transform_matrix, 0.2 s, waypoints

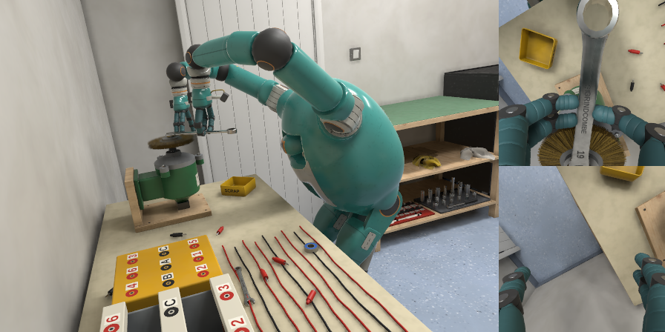R 486 -265 1015, 0 -1 -100, 47 88 -1, 126, tips 0 -75 146, 12 74 147, -12 74 147. L 463 52 1057, 6 -7 -100, 45 89 -4, 13, tips 0 20 130, 12 -10 131, -12 -11 131. Base. Camera 631 1170 1282, -25 -92 -29, -95 29 -12
right matrix: -0.882 0.470 -0.005 0.486 0.470 0.882 -0.013 -0.265 -0.002 -0.014 -1.000 1.015; gripper: 0.126; thumb: 0.000 -0.075 0.146; index: 0.012 0.074 0.147; middle: -0.012 0.074 0.147
left matrix: -0.889 0.455 0.058 0.463 0.450 0.890 -0.073 0.052 -0.085 -0.039 -0.996 1.057; gripper: 0.013; thumb: 0.000 0.020 0.130; index: 0.012 -0.010 0.131; middle: -0.012 -0.011 0.131
base: 0.000 0.000 0.000

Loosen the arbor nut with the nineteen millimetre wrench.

right matrix: -0.882 0.470 -0.005 0.486 0.470 0.882 -0.014 -0.265 -0.002 -0.014 -1.000 1.015
left matrix: -0.877 0.478 0.056 0.464 0.474 0.878 -0.075 0.055 -0.085 -0.039 -0.996 1.058; gripper: 0.000; thumb: 0.000 0.003 0.120; index: 0.012 0.002 0.124; middle: -0.012 0.003 0.122
